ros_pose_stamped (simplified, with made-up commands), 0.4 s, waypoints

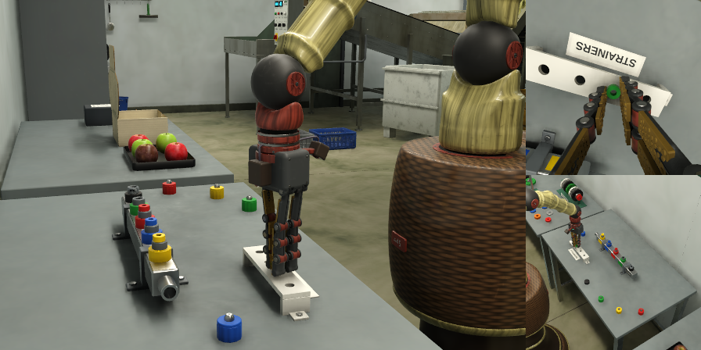R 519 215 878, -1 0 -100, -39 92 0, 17. Camera 788 1126 1242, -25 -94 -23, -97 26 0
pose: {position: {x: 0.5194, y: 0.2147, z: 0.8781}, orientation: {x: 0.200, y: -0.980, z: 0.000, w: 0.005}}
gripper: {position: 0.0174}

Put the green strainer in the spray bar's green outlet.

pose: {position: {x: 0.5231, y: 0.2101, z: 0.9270}, orientation: {x: 0.196, y: -0.981, z: 0.000, w: 0.004}}
gripper: {position: 0.0117}
